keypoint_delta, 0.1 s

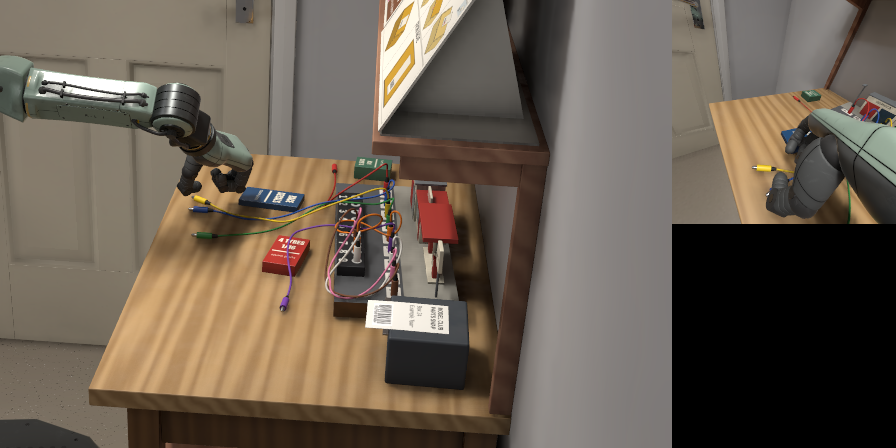R -182 827 1821, -22 93 31, 81 0 59, 21, tips 23 28 129, 22 84 130, 8 52 89, -13 48 80. Camera 866, 2 44 90, 100 -5 0

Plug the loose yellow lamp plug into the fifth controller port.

R496518507501496513490496504t500505500i501495500m500500500r500500500
